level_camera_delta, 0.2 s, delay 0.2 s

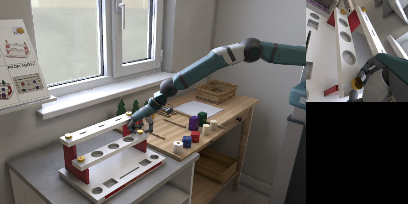R -36 537 1043, -2 100 7, -99 -1 -12, 18, tips 16 24 106, 18 70 108, 7 43 72. Base. Camera 1439, 1 35 94, 100 -3 0

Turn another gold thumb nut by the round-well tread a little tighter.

R498499501518476509501t500501500i500500500m500500502 B500500500
